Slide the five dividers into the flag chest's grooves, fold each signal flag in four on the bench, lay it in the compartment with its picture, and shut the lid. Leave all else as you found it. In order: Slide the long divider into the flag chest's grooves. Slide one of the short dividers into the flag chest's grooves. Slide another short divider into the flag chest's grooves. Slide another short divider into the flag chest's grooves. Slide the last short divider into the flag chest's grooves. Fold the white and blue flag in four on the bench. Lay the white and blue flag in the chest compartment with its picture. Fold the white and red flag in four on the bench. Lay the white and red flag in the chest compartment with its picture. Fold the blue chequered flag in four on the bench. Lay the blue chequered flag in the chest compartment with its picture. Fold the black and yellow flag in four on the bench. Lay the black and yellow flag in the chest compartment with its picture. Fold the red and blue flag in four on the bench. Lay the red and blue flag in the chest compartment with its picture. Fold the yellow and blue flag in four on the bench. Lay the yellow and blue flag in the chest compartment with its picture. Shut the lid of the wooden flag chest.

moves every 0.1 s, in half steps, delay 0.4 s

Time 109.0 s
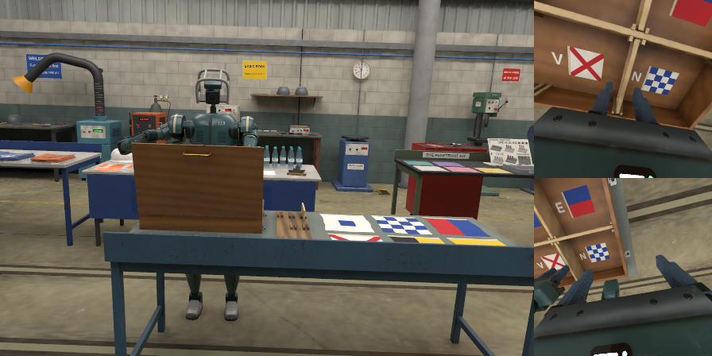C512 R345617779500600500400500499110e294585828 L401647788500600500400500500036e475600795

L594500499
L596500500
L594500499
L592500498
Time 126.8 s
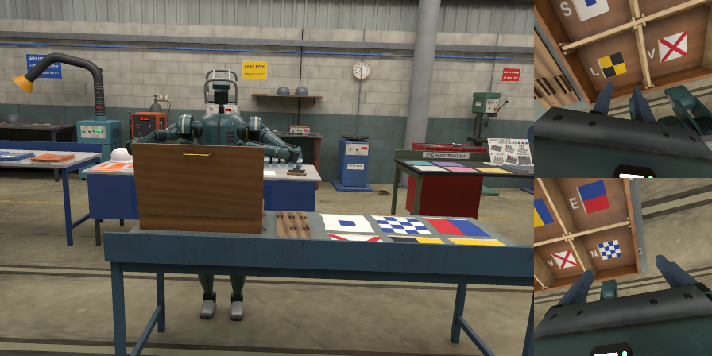C512 R359617780500600500400500499110e306586829 L466629790500600501413500549034e537585807

B501527500
B501529500
B500531500
B500532500
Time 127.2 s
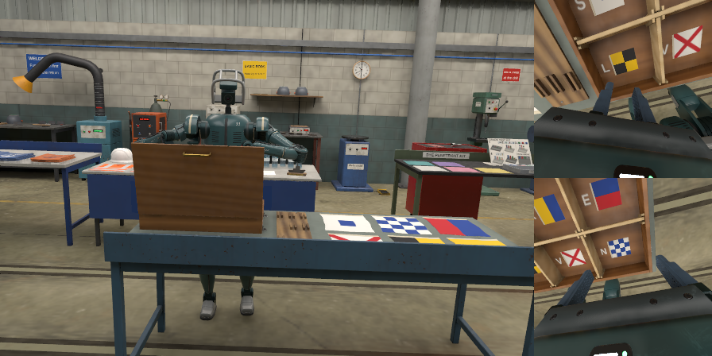C512 R370617780500600500400500499110e316586829 L476629790500600501413500549034e547585807

B500533500
B500534499
B500535499
B500536500
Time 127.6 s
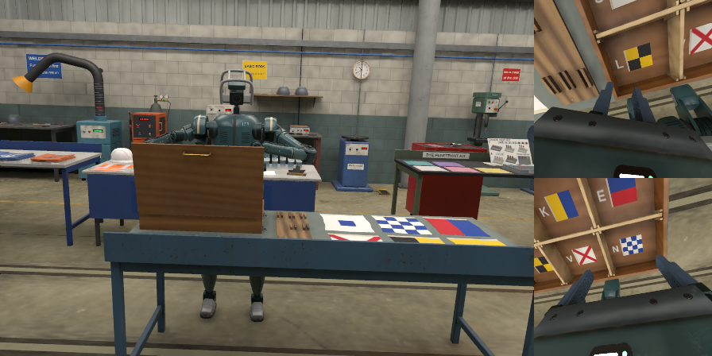C512 R382617780500600500400500499110e329586829 L489629790500600501413500549034e559585807

B500537500
B500538500
B500537500
B500538500
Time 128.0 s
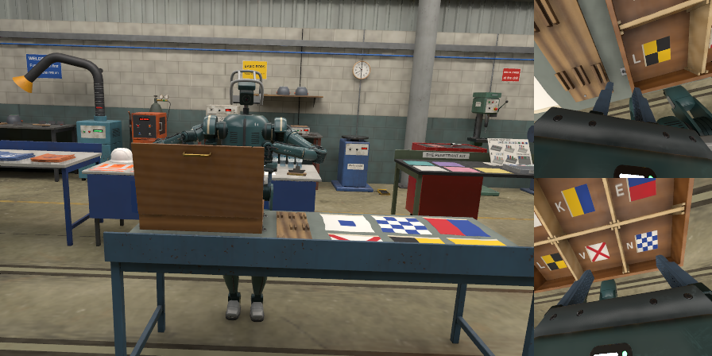C512 R397617780500600500400500499110e344586829 L504629790500600500413500549034e574585807

B501540500
B501541500
B500540500
B500540500
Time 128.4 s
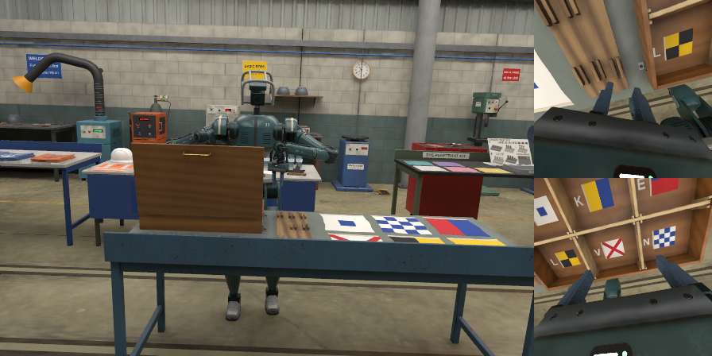C512 R416617780500600500400500499110e364586829 L522629791500600500413500549034e595585807

B500540500
B500541500
B500542500
B500541500
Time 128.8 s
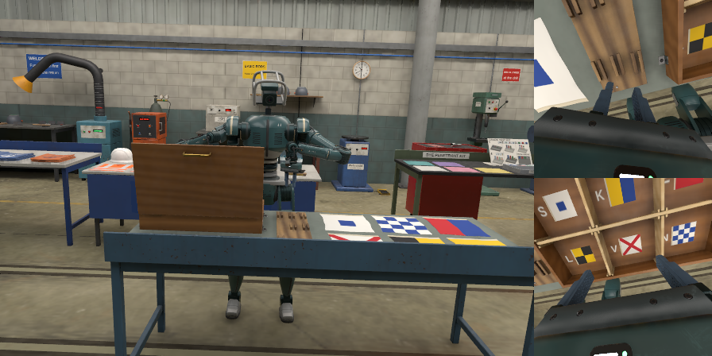C512 R431617780500600500400500499110e377586829 L538629790500600501413500549034e608585807

B500540500
B500540500
B500540500
B501540500
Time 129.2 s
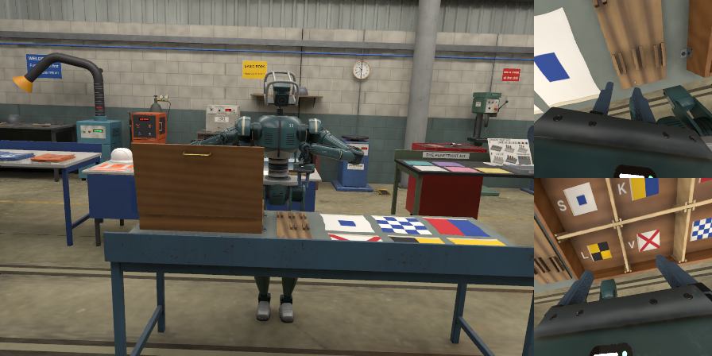C512 R449617780500600500400500499110e395586829 L556629791500600501413500549034e626585807

B501540499
B500538499
B500538500
B500537500
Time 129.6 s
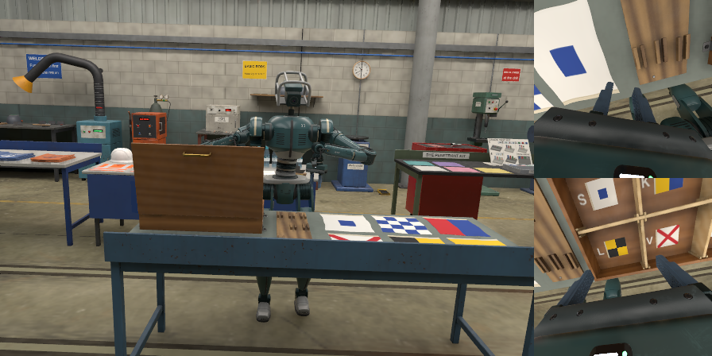C512 R467617780500600500400500499110e413586829 L574629791500600500413500549034e643585807

B500536500
B500536500
B500535500
B500534500
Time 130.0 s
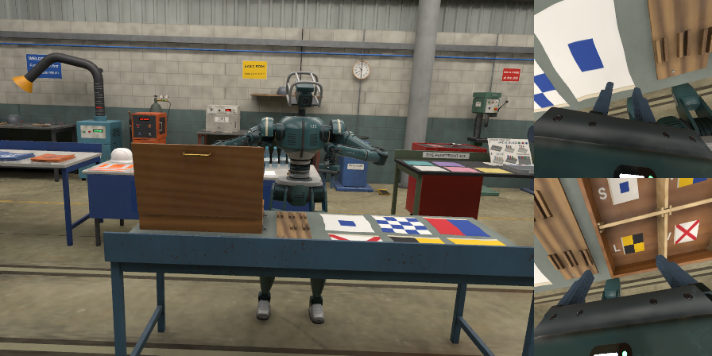C512 R484617780500600500400500499110e430586829 L590629791500600500413500550034e660585807

B500533500
B500531500
B500530500
B500529500
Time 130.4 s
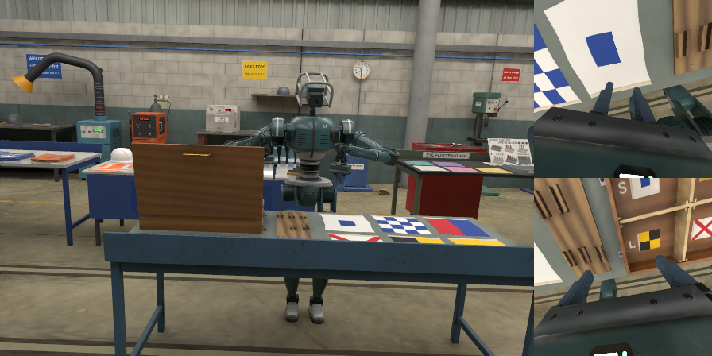C512 R501617780500600500400500499110e449586830 L608629791500600500413500550034e680585807

B500528500
B501527500
B501525500
B500523500
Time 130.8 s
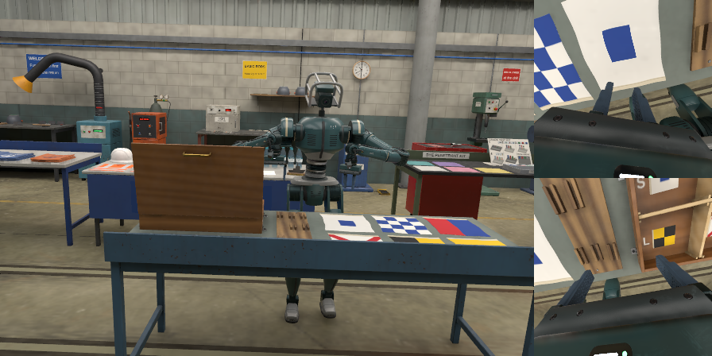C512 R514617781500600500400500499110e463586830 L621629791500600500413500550034e693585807

B500521500
B500520500
B500519500
B500517500
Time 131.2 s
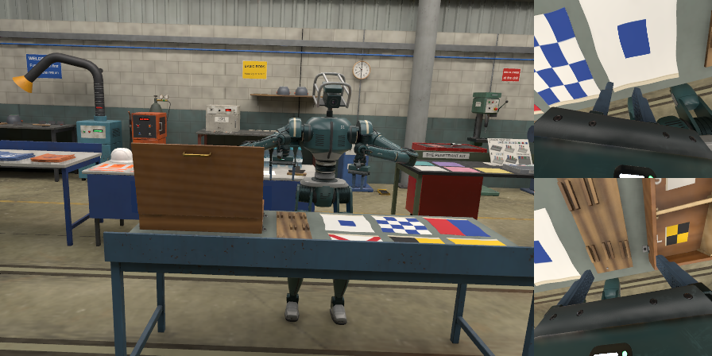C512 R526617780500600500400500499110e474586830 L632629791500600501413500550034e704585807

B500515500
B500513500
B500512500
B500510500
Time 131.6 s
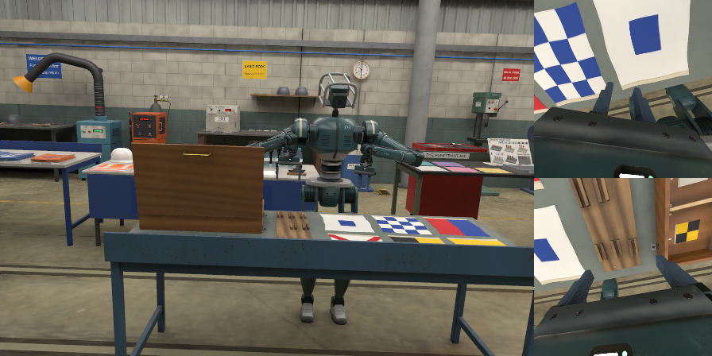C512 R533617780500600500400500499110e480586830 L640629791500600501413500550034e711585807

B500508500
B500506500
B500504500
B500503500
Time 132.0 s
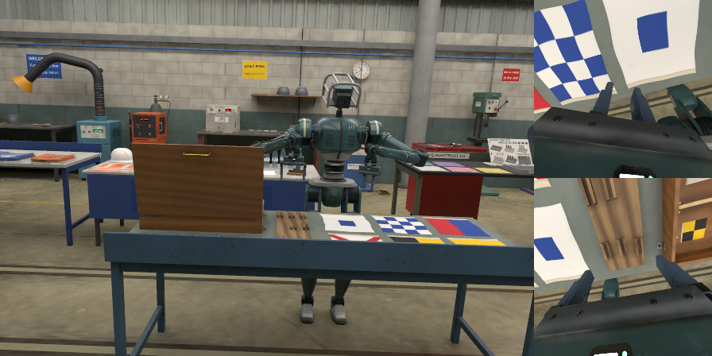C512 R539617780500600500400500499110e487586830 L646629791500600501413500550034e718585807

hold
hold
hold
hold
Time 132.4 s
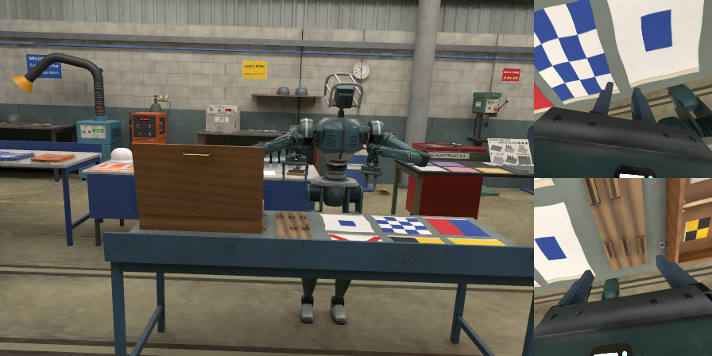C512 R541617780500600500400500499110e489586830 L648629791500600501413500550034e720585807

hold
hold
hold
hold
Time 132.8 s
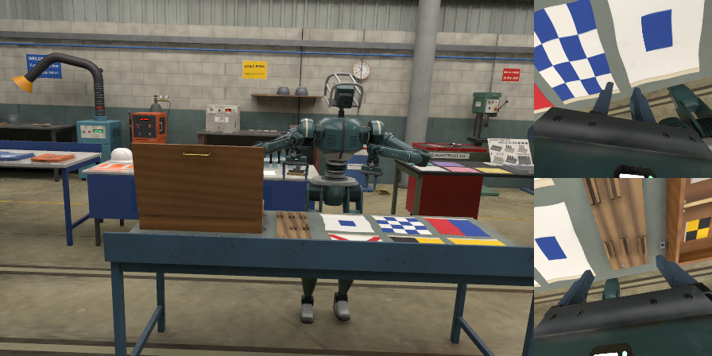C512 R541617780500600500400500499110e489586830 L648629791500600501413500550034e720585807

R505504503500496500460 L499502502500504500500
R511508505500490500460e498494499 L498506504500506500500
R517512511500484500460e496486498 L496510507500510500500
R521516512500480500460e494486499 L496512509500514500500
R528522516500472500460e498492495 L495516511500520500500
R533524518500468500460e504502491 L495518511500522500500
R535524519501468498465 L495518511500522500500
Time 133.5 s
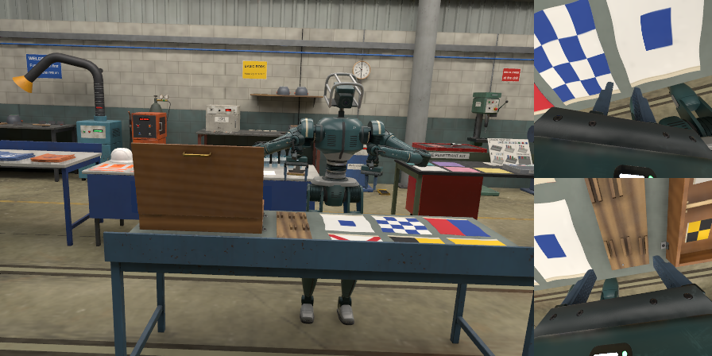C512 R542618781500600500400500496096e489585829 L648630791500600501414500552034e720585807

R535526519501468498500 L494518513500522500500
R535526519500468500500 L493518514500522500500
R535528519500466500500 L494520513500524500500
R535526519500466500500 L494520513500524500500
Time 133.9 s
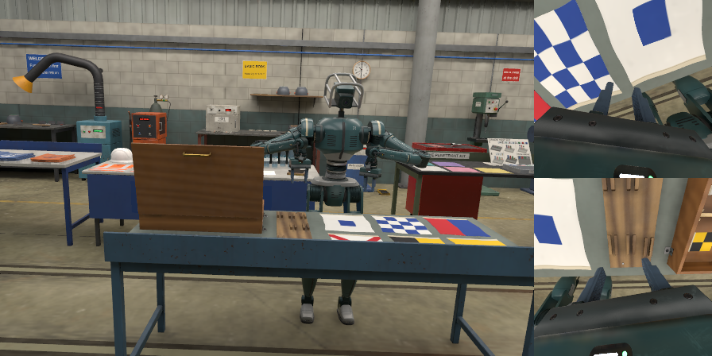C512 R549623785500600500404500473056e490584828 L646633794500600501423500564034e719587808

R535526519501466498500 L494518513500522500500
R535526519501468498500 L494518513500522500500
R535526519500468500500 L494518513500524500500
R535526519500468500500 L494518513500522500500
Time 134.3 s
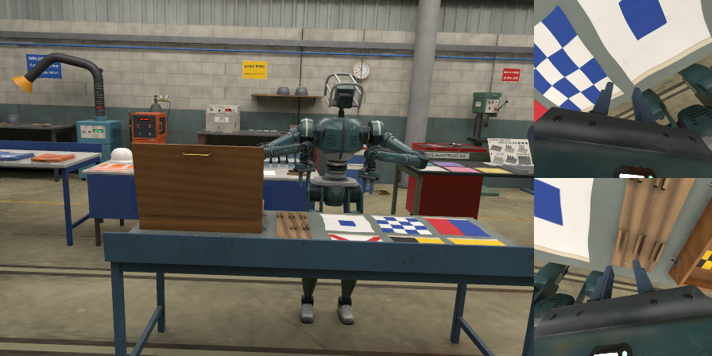C512 R555628789500600500412500453034e492588826 L645637796500600501434500575034e719588808

R535526519500466500500 L493520514500522500500
R533526518501468498500 L494520513497522501500
R535526519501468498500 L494518513499524502500
R535526519498468499500 L496518513500524500500
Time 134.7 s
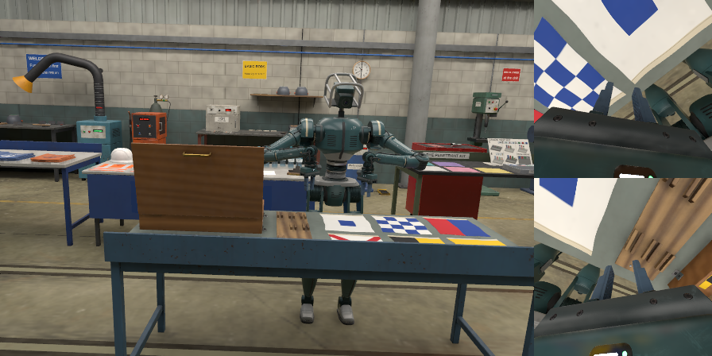C512 R563634793500600500426500433034e496592823 L644641799500600501448500586034e718590808

R535526519498466499500 L495518511500522500500
R533526518500466500500 L495516511500522500500
R535526519500468500500 L495516511500522500500
R534526517500468500500 L496516509500522500500
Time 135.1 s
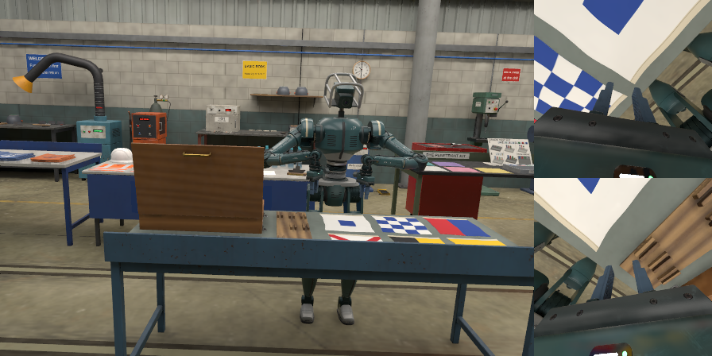C512 R572640798500600500448500415034e502598820 L642646802500600500466500594034e717592808

R531524518501468498500 L496516507500522500500
R526522515501466498500 L496516507500524500500
R522522513500468500500 L496518509500522500500
R526532515500476500500 L494532513
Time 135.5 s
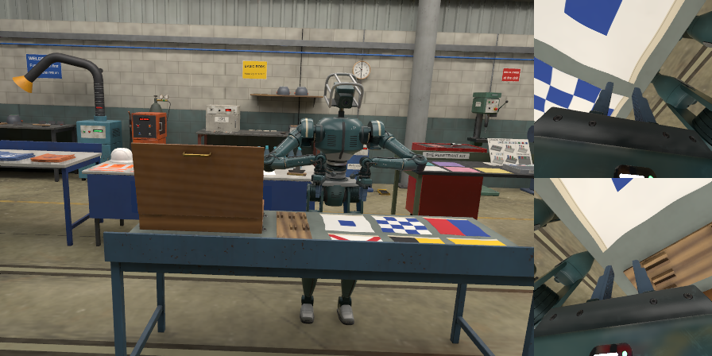C512 R578645802500600500468500405034e506601818 L641649804500600500481500598034e716593808

R530544517500484500500 L492548516500504500500
R522554515 L494550513
R514556511 L496544507
R507546508 L496532503
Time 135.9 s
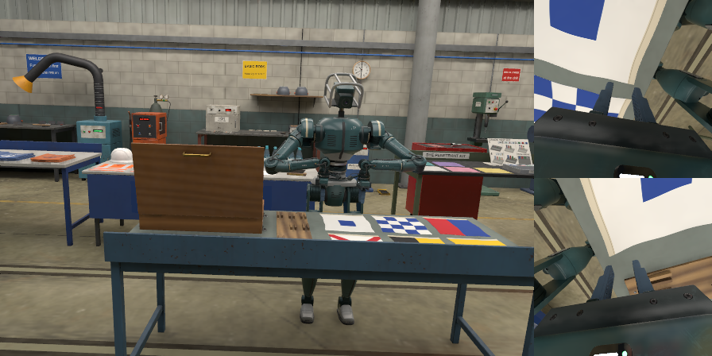C512 R584651805500600500493500400034e510604816 L640653806500600500498500600034e715594808

R505532504 L498522504
R501516503 L499512502
hold
R500500500
